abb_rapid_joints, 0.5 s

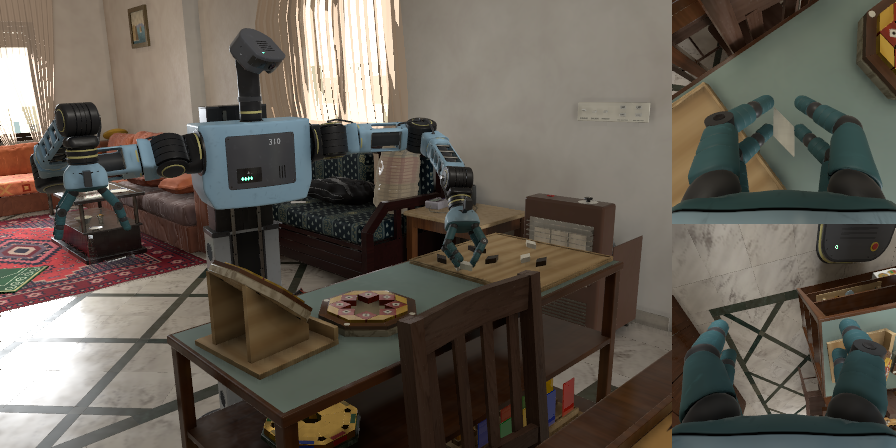R joints 129 98 -104 113 -85 115 106, 337 -463 1061, 0 0 -100, 0 100 0, 112, tips 19 -66 131, 19 66 131, -19 66 131, -19 -66 131. L joints 101 79 -117 102 -85 37 -98, 544 353 901, 53 -29 -80, -45 -89 3, 20, tips 19 18 131, 19 -18 131, -19 -19 131, -19 19 131. Torso joints 676. Base. Camera 1638 -563 1342, -86 44 -24, 46 88 -4
T_ROB_R: MoveAbsJ [129.2,98.5,-103.9,112.6,-85.2,115.2,105.9], vmax, fine, tool0;
T_ROB_R: g_MoveTo 111.7;
T_ROB_R: Set_thumb [18.6,-65.9,131.1];
T_ROB_R: Set_index [18.6,65.8,131.2];
T_ROB_R: Set_middle [-18.6,65.8,131.2];
T_ROB_R: Set_ring [-18.6,-65.8,131.2];
T_ROB_L: MoveAbsJ [100.6,79.5,-116.9,102.1,-85.2,36.9,-97.6], vmax, fine, tool0;
T_ROB_L: g_MoveTo 20.3;
T_ROB_L: Set_thumb [18.6,18.4,130.8];
T_ROB_L: Set_index [18.6,-18.2,131.3];
T_ROB_L: Set_middle [-18.6,-19.0,131.3];
T_ROB_L: Set_ring [-18.6,18.9,131.3];
Set_torso [676.2];
Set_base [0.0,0.0,0.0];

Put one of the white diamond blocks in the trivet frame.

T_ROB_R: MoveAbsJ [129.3,98.5,-103.9,112.6,-85.2,115.2,105.9], vmax, fine, tool0;
T_ROB_R: Set_thumb [18.6,-65.8,131.2];
T_ROB_R: Set_index [18.6,65.7,131.2];
T_ROB_R: Set_middle [-18.6,65.7,131.2];
T_ROB_R: Set_ring [-18.6,-65.7,131.2];
T_ROB_L: MoveAbsJ [100.8,62.9,-117.5,116.7,-124.3,44.2,-29.6], vmax, fine, tool0;
T_ROB_L: g_MoveTo 20.5;
T_ROB_L: Set_thumb [18.6,18.4,131.6];
T_ROB_L: Set_index [18.6,-18.4,131.4];
T_ROB_L: Set_middle [-18.6,-13.7,129.3];
T_ROB_L: Set_ring [-18.6,14.9,129.3];
Set_base [0.1,0.3,0.0];
